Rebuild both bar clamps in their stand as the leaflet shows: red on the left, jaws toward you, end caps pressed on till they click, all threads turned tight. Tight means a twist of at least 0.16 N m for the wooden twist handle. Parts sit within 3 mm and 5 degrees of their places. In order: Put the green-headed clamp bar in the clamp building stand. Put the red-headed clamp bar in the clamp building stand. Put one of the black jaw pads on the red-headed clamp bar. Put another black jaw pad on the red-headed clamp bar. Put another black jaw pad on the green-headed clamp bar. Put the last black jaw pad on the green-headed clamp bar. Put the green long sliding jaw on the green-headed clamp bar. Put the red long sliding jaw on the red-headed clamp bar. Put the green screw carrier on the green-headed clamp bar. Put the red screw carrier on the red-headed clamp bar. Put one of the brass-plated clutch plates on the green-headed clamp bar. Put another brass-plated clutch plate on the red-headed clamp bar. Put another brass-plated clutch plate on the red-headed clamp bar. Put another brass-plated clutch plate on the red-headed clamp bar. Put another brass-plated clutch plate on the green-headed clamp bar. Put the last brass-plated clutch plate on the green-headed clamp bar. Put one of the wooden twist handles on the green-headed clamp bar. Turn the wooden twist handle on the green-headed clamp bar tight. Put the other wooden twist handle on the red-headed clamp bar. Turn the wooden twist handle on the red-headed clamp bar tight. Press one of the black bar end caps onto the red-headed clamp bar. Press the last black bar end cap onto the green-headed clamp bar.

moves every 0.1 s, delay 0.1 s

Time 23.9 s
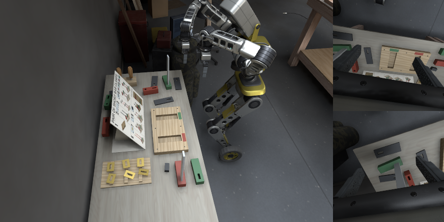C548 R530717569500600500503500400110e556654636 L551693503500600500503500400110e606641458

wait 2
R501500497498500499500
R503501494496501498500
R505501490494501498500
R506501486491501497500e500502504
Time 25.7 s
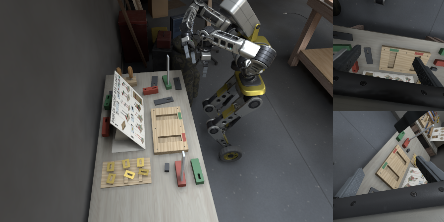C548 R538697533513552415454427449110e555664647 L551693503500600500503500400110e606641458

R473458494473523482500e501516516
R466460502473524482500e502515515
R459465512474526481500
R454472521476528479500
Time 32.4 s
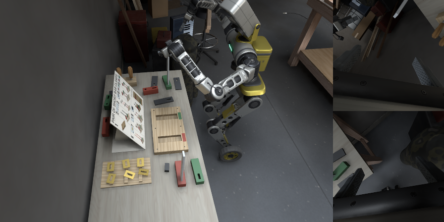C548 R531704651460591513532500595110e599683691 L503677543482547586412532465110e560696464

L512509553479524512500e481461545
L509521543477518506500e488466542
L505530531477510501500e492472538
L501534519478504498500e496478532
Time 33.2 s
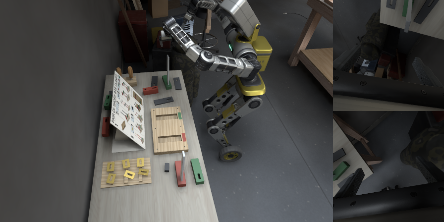C548 R531704651460591513531500595110e599683691 L508695572507589545401510494110e550671497

L494519493483495500500e502489520
L494514492485495501500e502490519
L494511492486496501500e504490518
L495508492488496502500e503492515
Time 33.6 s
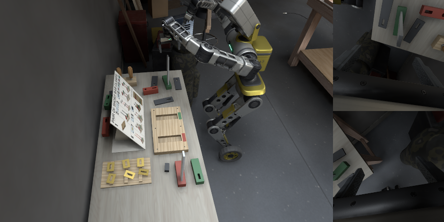C548 R531704651460591513531500595110e600683691 L506703569505598521402508484110e551666506

L496505492490496502500e502493512
L496503493491497502500e503495511
L496502494493497501500e502495510
L497501496495498501500
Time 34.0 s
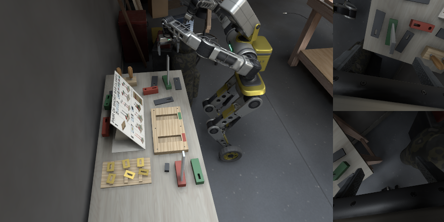C548 R531704651460591513531500595110e600683691 L504706566501600506402502478110e553663512

L498501497497499501500
L500501498498499501500
L500500499
hold
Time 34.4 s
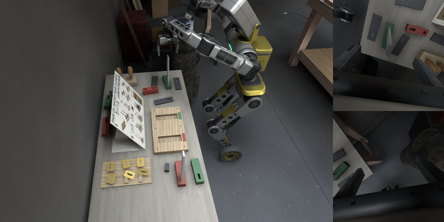C548 R531704651460591513531500595110e600683691 L503706564500600500403500476110e553662513

hold
L500507500500501500460
L500515500500501499460
L500524499500500499460
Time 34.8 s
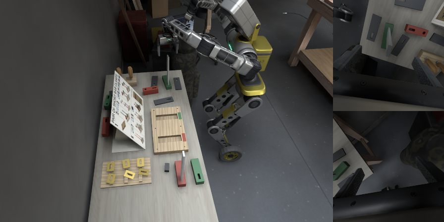C548 R531704651460591513531500595110e600683691 L503707564500600500403500476092e553662513

L500528500500500500470
L500527500
L500524500e498507496
L500518500
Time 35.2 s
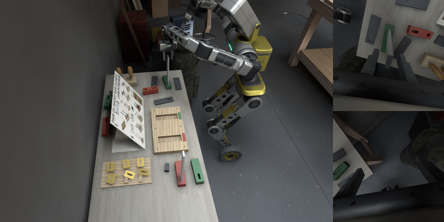C548 R531704651460591513531500595110e600683691 L503718564500600500403500476040e551667511

L500511500
L500505500
hold
hold
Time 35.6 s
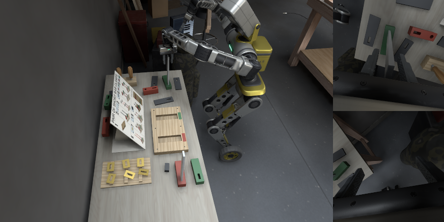C548 R531704651460591513531500595110e600683691 L503724564500600500403500476040e550669510

L500500500500500500460
hold
hold
hold
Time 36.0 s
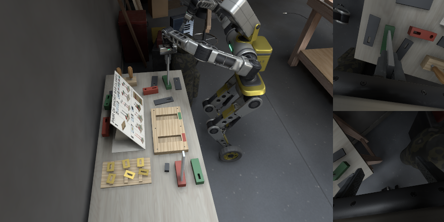C548 R531704651460591513531500595110e600683691 L503724564500600500403500476009e550669510

L500498500
L500492500
L501483501500502500500
L506474505501511500500
L513470510502521501500
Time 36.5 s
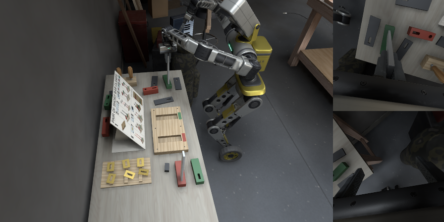C548 R531704651460591513531500595110e599683691 L503720564501600499402501479009e550668511

L518478512501528501500e505488499
R500500500 L519486513501531501500e503491499
L519493513501532500500e502496499
L518494512501532500500e501498500
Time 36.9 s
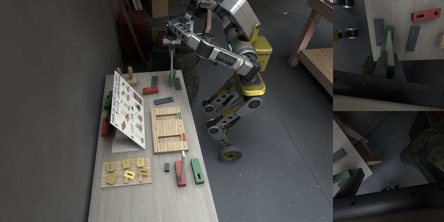C548 R531704651460591513531500595110e599683691 L511713570500600499402500522009e552664511

L518495512501532500500e500499500
L517496512501532500500e500499501
L517497512501532500500e500500502
L517498511501532500500e499501503
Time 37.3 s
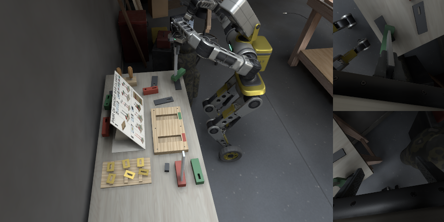C548 R531704651460591513531500595110e599683691 L518712575500600499424500565009e552663511

L517497511501532500500e499501502
L517498511501531499500e499502503
L519498512501531499500e499502505
L520499513501532499500e499502506
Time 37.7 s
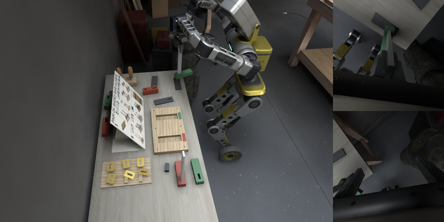C548 R531704651460591513531500595110e599683691 L526712579500600500463500593009e552664513

L521499514501531500500e500501507
L521499514500527500500e500501508
L518498512500520499500e500501508
L513498509500513499500e501500505
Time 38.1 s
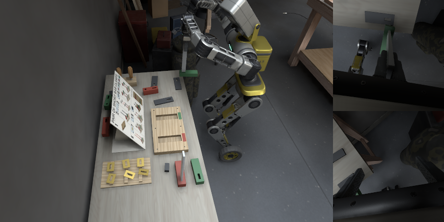C548 R531704651460591513531500595110e599683691 L534712585499600500506500600009e552665515

L507498505500507499500
L503497501
hold
hold
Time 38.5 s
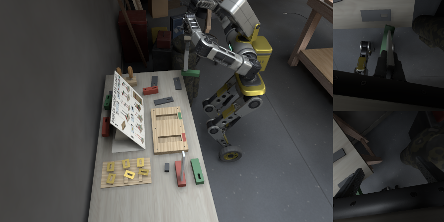C548 R531704651460591513531500595110e599683691 L537713587500600500515500599009e552665517

hold
R500495500e500495500 L500492500e500494500
R501487500e500487500 L500485500e500486500
R501482500e501482500 L501480500e501481500
R501484500e501484500 L501482499e501484500
